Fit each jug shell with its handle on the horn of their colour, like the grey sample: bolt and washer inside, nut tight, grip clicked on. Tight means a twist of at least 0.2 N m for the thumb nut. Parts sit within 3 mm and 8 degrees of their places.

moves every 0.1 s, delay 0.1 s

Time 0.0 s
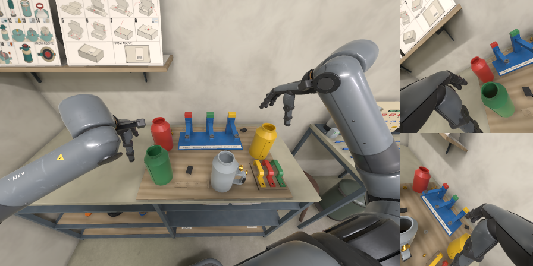C542 R572570352499600499468501595096t517487622i529606624m506607625r482607621e616584276 L444587330500600501532501405096t517513622i529394623m506393625r482393621e386573250 E482542

hold
R498501500500499500500
R489507503500496500500
R474516506500491499500
R459525507500485499500
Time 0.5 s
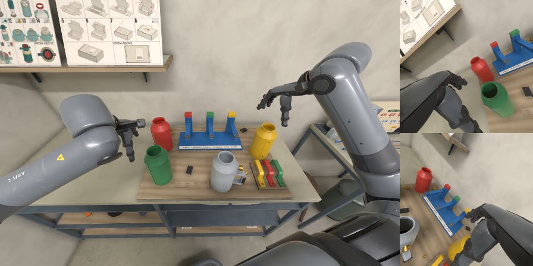C542 R567573354500600499462501592096t517487622i529606623m506607625r482607621e615584277 L444587330500600501532501405096t517513622i529394623m506393625r482393621e386573250 E482542

R449532505500482500500
R445535501500481500500
R448533496500481501500
R458526493501484501500
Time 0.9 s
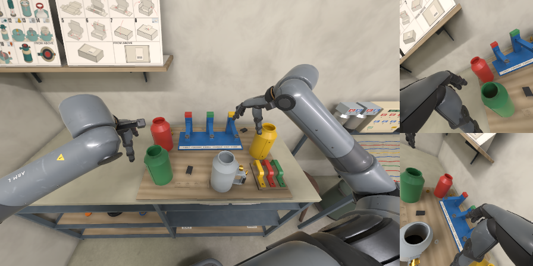C542 R545587354501600499438502578096t517487622i529606623m506607625r482607621e613586281 L444587330500600501532501405096t517513622i529394623m506393625r482393621e387573250 E482542

R473517494501490502500
R488508497
R497502499500499501500
hold
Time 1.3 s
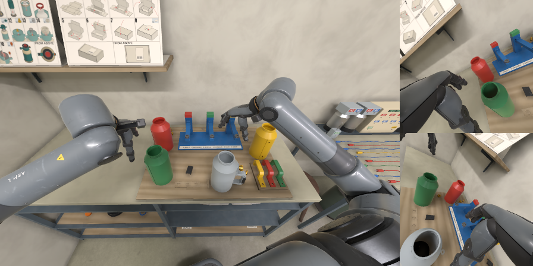C542 R537592353500600500431500573096t517487622i529606623m506607625r482607621e611587282 L444587330500600501532501405096t517513622i529394623m506393625r482393621e387573250 E482542

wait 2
Rm500496500
Rm500476498r501485501
Rm500450481r504457493
Ri500499500m500445457r505438466
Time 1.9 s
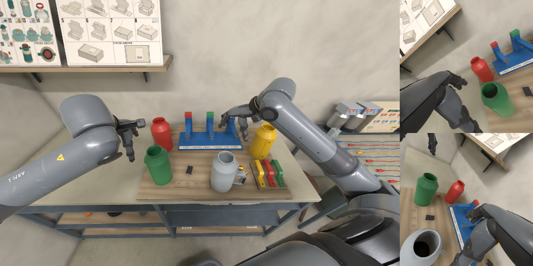C542 R537592353500600500431500572095t517487622i529606623m506591624r483598622e611587282 L444587330500600501532501405096t517513622i529394623m506393625r482393621e387573250 E482542

Rm500465457r503451449
Rm500487473r501477458
Rm500497492
Rm500498495r500499493
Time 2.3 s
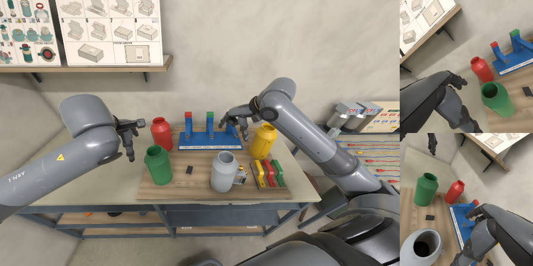C542 R537592353500600500431500573071t517487622i529605624m506545579r487540573e611587282 L444587330500600501532501405096t517513622i529394623m506393625r482393621e387573250 E482542

Rt500501500i499496501r500501495
R501502500t500507502i499488502m500500497
R503506500t500512502i499484499
R507512499t500514501i499487496
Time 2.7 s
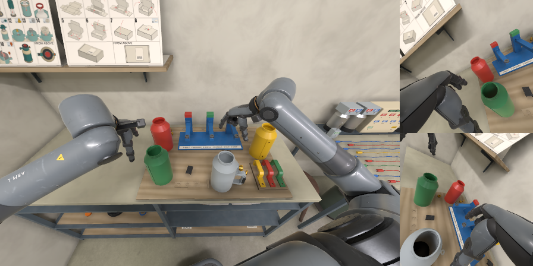C542 R538593353500600500431500573063t517490623i528597625m506544575r487540567e612588281 L444587330500600501532501405096t517513622i529394623m506393625r482393621e387573250 E482542

R511518499i499489490
R513523499t500506500i499489486
R513527499500501500500i499489489
R514529499t500501496i499490494
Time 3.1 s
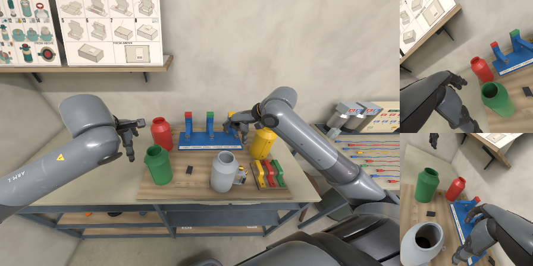C542 R542601353500600500431500573041t517504625i527579612m506544575r487541567e613592273 L444587330500600501532501405096t517513622i529394623m506393625r482393621e386573250 E482542

R514529499t500506492i499490499
R514528499t500511484i499494499
R514528499500501500500t500510486i499495499
R514529499t500509491i500496499
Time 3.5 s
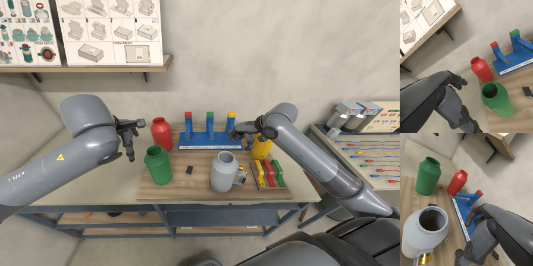C542 R549614352500600500432500573027t517513613i526568609m506544575r487541567e613595265 L444587330500600501532501405096t517513622i529394623m506393625r482393621e387573250 E482542

R513529499t500510497
R513529499t500512499i500498500
R513529499499501500500t501505499i500495498m500500499
R514529499t500498500i500500501m500500499
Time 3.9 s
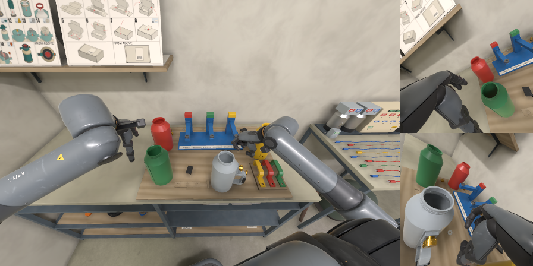C542 R554626352499600499433500574013t517525607i526565608m506544575r487541567e613598258 L444587330500600501532501405096t517513622i529394623m506393625r482393621e387573250 E482542

R513528499t500501500m500499500
R513529499m500500501
R513529499500501500500t500504500
R512529499t500507498i499492497m500500499r500500499
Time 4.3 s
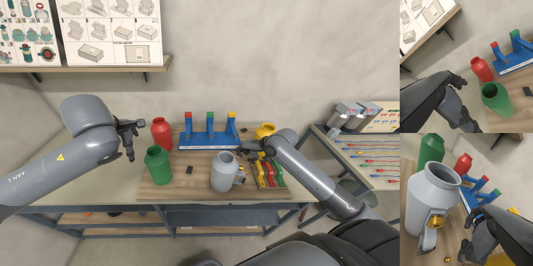C542 R560639351499600499433501575012t517526607i526565609m506544575r487541567e612600253 L444587330500600501532501405096t517513622i529394623m506393625r482393621e387573250 E482542

R512529499t500501500i500500499m500500499r500499500
R512527499i500501500m500500499
R510524499500501500500t500498501m500500501r500500501
R507518500
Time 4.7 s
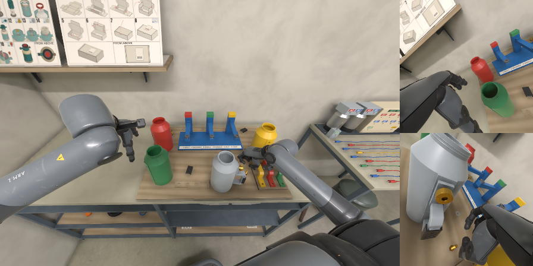C542 R565651351499600499434501575009t517528607i525564608m506544574r487540566e611601250 L444587330500600501532501405096t517513622i529394623m506393625r482393621e387573250 E482542

R504512500
R502506500
hold
hold
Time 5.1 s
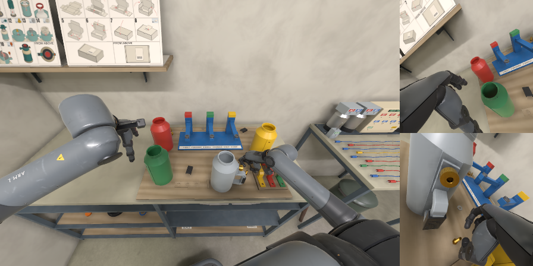C542 R567656351499600499435501576010t517528607i526564609m506544575r487540567e611602250 L444587330500600501532501405096t517513622i529394623m506393625r482393621e387573250 E482542

R500502500
R500505500
R501510500501500499500
R501514499
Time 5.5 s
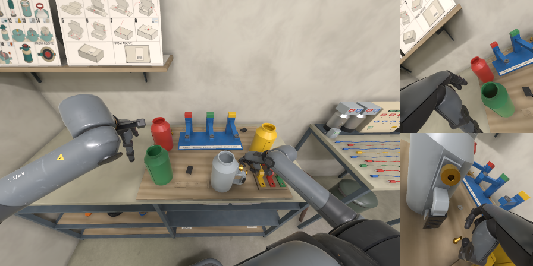C542 R567657351499600499435501576010t517528607i526564609m506544575r487540567e610602250 L444587330500600501532501405096t517513622i529394623m506393625r482393621e387573250 E482542

R501516499
R500514500
R500509500
R500505500
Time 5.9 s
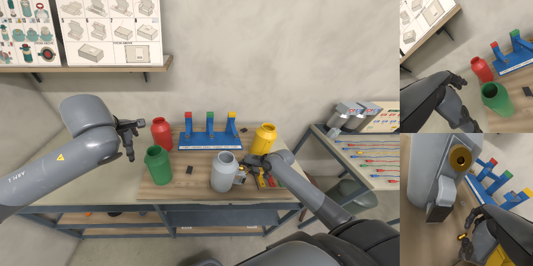C542 R567664350500600499435501576010t517528607i526564609m506544575r487540567e609604249 L444587330500600501532501405096t517513622i529394623m506393625r482393621e387573250 E482542

hold
hold
Rt500503500i500498500
Rt500505500i500495500
hold
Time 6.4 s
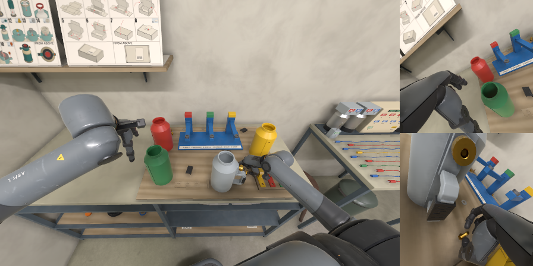C542 R567664350500600499435501576008t517529607i525563609m506544575r487540567e609604249 L444587330500600501532501405096t517513622i529394623m506393625r482393621e387573250 E482542

Ri500495500
Ri500495500
Rt500502500i500495500
Rt500503500i500495500
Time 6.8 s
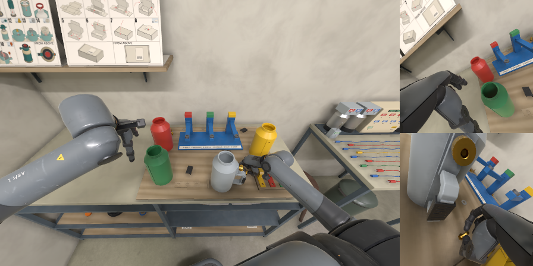C542 R567664350500600499435501576001t518533608i525557609m506544575r487540567e609604249 L444587330500600501532501405096t517513622i529394623m506393625r482393621e387573250 E482542

Rt500504500i500495500
Rt500500499i500499500
Rt501502498i500498498m500500498r500500498
Rt501503498i500497497m500500497r500500497
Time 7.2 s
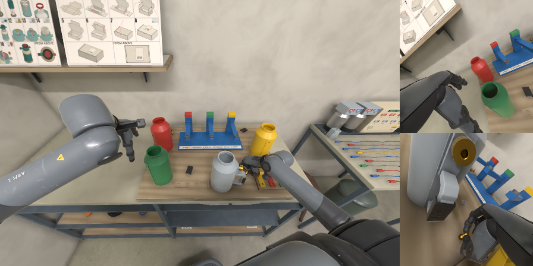C542 R567664350500600499435501576000t517534608i525554609m506544575r487540567e609604249 L444587330500600501532501405096t517513622i529394623m506393625r482393621e387573250 E482542

Rt501505499i500496498
Rm500500497r500500497
Rm500500497r500500497
Rm500500497r500500497
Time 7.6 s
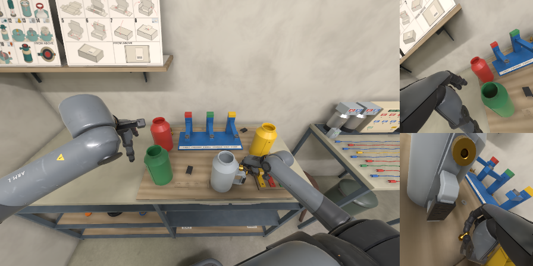C542 R567664350500600499435501576000t517535607i525553609m506544571r487540563e609604249 L444587330500600501532501405096t517513622i529394623m506393625r482393621e387573250 E482542

Rm500500497r500500497
R500497500
R500492500m500500497r500501498
R499484503500499500500
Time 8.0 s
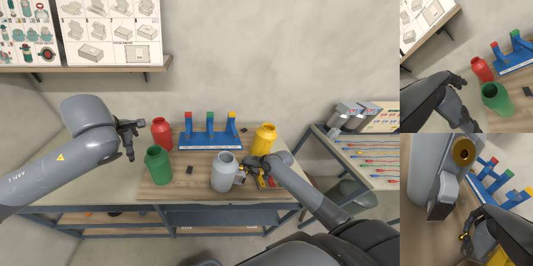C542 R567664350500600499435501576000t517535608i525554609m506544568r487540560e609604249 L444587330500600501532501405096t517513622i529394623m506393625r482393621e387573250 E482542

R497476507500497500500
R496468514500494500500m500501498r500501499
R494464520500492501500
R491461527501489501500
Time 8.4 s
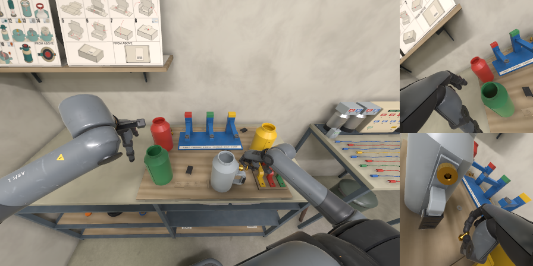C542 R566652355500600500430500571000t517535608i525554609m506544565r487542559e612600257 L444587330500600501532501405096t517513622i529394623m506393625r482393621e387573250 E482542

R490461530501487501500
R490462533500487502500
R490464534500487502500
R489465536501485501500
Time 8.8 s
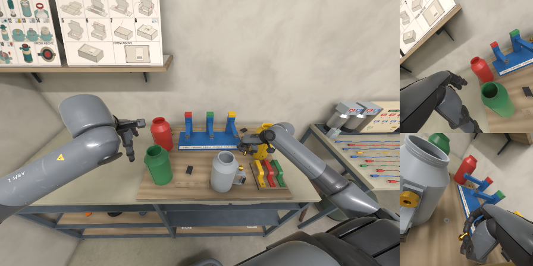C542 R561636368498600500418498557000t517535608i525554609m506545565r487542558e610594275 L444587330500600501532501405096t517513622i529394623m506393625r482393621e386573250 E482542

R488468537501485501500
R489476535501486502500
R490484532501487501500
R492494524501490501500
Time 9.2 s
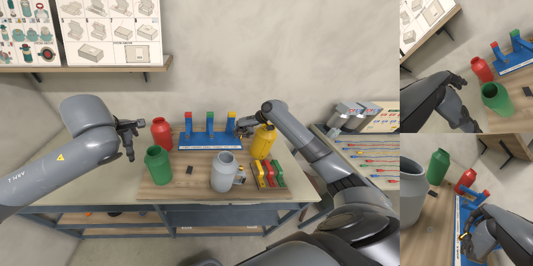C542 R556624383495600501407495537000t517535608i525554609m506545565r487542558e602589294 L444587330500600501532501405096t517513622i529394623m506393625r482393621e387573250 E482542

R495502515501494501500
R498507507
R500506502
hold
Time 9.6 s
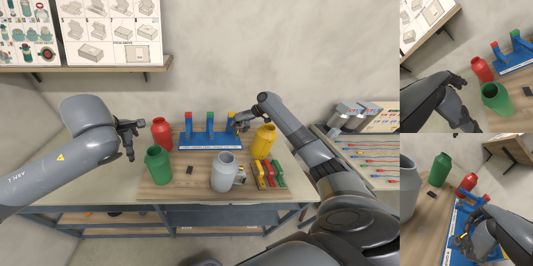C542 R554625389494600501405494530000t517535608i525554609m506545565r487542558e598588298 L444587330500600501532501405096t517513622i529394623m506393625r482393621e387573250 E482542

hold
hold
R500501500500499500500
R500502500
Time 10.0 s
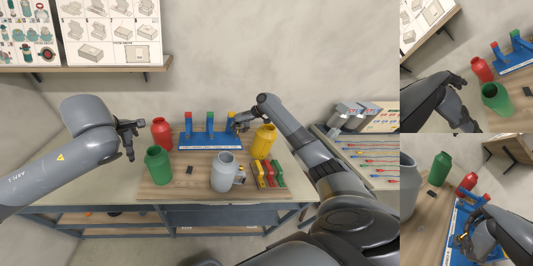C542 R554626389494600501405494529000t517535608i525554609m506545565r487542558e598588298 L444587330500600501532501405096t517513622i529394623m506393625r482393621e387573250 E482542

R499504499499498500500
R499505499
R499505500
R500504500
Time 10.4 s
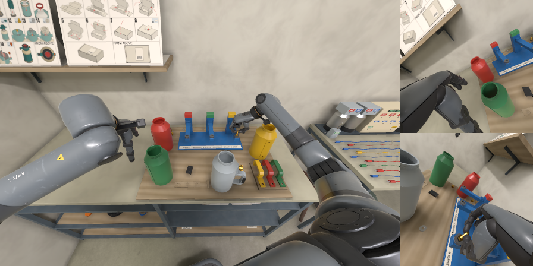C542 R554628389494600500404494528000t517535608i525554609m506545565r487542558e597589299 L444587330500600501532501405096t517513622i529394623m506393625r482393621e387573250 E482542

R500503500
hold
hold
hold
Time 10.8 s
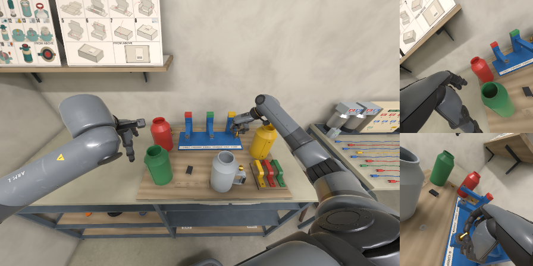C542 R554629389494600500404494528000t517535608i525553609m506545565r487542558e597589299 L444587330500600501532501405096t517513622i529394623m506393625r482393621e386573250 E482542

R500500499t500502500i500498499
Rt500500501i500499500
Rt500499500i500501500
Rt500498500i500502500
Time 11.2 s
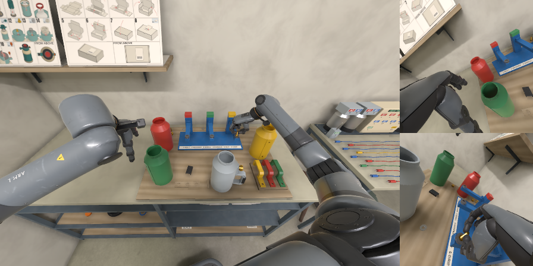C542 R554629389494600500404494528000t517534608i525554610m506545565r487542558e597589299 L444587330500600501532501405096t517513622i529394623m506393625r482393621e386573250 E482542

Rt500498499i500503499
Rt500497499i500503499
Rt501495500i501508500m500499504r500499503
Rt501497500m500499507r500499505
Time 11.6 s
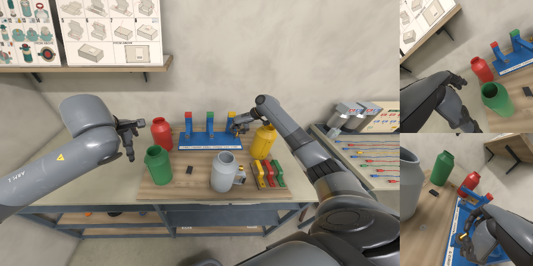C542 R554629389494600500404494528004t517531607i525559609m506544565r487542559e597589299 L444587330500600501532501405096t517513622i529394623m506393625r482393621e387573250 E482542

Rt500499500m500499507r500499506
Ri500501500m500500506r500499505
R500498500
R500495500r500500502
